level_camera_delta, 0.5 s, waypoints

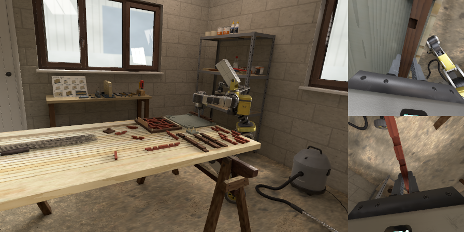R 550 451 2482, 0 100 0, -100 0 1, 13. L 289 515 2041, 1 100 0, 86 -1 51, 28. Base. Camera 1312, 1 25 97, 100 -6 0

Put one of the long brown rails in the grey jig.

R500500500500500500487 L500521500500500500472 B500500500
